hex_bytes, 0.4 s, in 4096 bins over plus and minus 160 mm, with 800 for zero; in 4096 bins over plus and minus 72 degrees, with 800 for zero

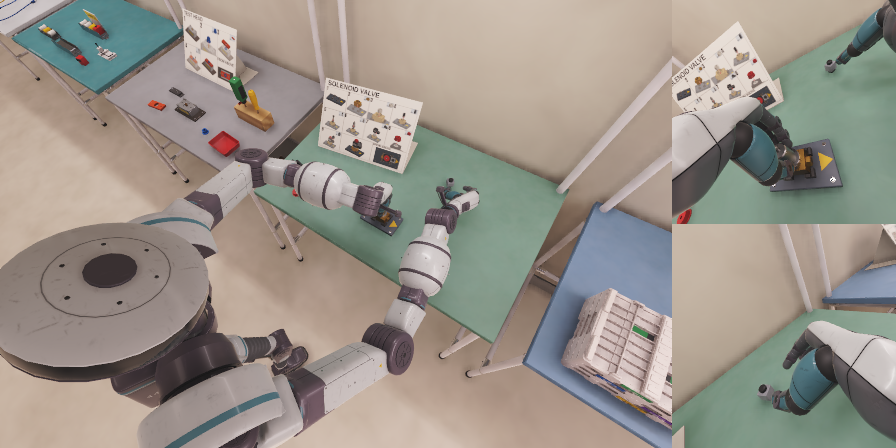R 374 1068 717, -1 58 82, 100 0 1, 28, tips 21 25 153, 22 91 155, 9 54 93. L 79 1063 645, 0 100 0, -32 1 -95, 19, tips 21 -36 153, 34 -75 154, 9 -75 154. Base. Camera 1996, -8 87 48, 100 9 0

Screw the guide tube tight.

800800800800800800C498008008008008008008008008007FF7FC804801801A1BF7E801808807800800800800800800800800800
